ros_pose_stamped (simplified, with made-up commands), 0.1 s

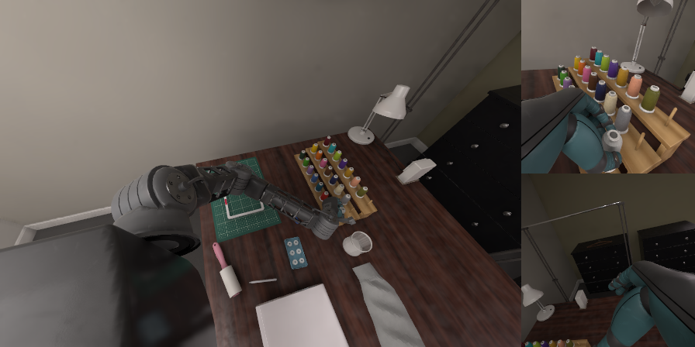R 510 -66 693, 16 71 -69, 98 -22 -1, 96, tips 15 -12 123, 21 106 124, 4 106 125, -13 107 122. L 603 273 118, 65 -14 -75, -22 -98 0, 24, tips 16 -26 124, 23 -65 125, 7 -66 125, -10 -43 56. Base. Camera 179 69 846, 15 55 -82, 97 -26 0
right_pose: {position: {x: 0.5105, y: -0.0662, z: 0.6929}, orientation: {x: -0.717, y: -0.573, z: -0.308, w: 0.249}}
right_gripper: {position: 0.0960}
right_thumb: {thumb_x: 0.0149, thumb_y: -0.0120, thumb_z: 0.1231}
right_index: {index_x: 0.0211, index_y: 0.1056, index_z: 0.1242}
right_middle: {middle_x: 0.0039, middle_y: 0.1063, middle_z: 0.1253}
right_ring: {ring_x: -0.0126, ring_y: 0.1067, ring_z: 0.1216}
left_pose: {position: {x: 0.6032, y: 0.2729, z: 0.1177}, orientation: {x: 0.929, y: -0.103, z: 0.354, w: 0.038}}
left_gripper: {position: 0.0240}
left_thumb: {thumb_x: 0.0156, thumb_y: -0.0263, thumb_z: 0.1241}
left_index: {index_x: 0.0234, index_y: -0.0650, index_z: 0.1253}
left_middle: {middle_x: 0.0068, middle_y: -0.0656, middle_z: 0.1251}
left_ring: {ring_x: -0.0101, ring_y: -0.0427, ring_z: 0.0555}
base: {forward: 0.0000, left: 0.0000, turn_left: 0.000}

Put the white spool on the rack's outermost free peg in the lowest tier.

right_pose: {position: {x: 0.5106, y: -0.0663, z: 0.6928}, orientation: {x: -0.717, y: -0.573, z: -0.308, w: 0.249}}
left_pose: {position: {x: 0.6032, y: 0.2730, z: 0.1077}, orientation: {x: 0.929, y: -0.103, z: 0.354, w: 0.038}}
left_gripper: {position: 0.0092}
left_thumb: {thumb_x: 0.0170, thumb_y: -0.0426, thumb_z: 0.1200}
left_index: {index_x: 0.0228, index_y: -0.0567, index_z: 0.1230}
left_middle: {middle_x: 0.0065, middle_y: -0.0571, middle_z: 0.1221}
left_ring: {ring_x: -0.0101, ring_y: -0.0419, ring_z: 0.0560}
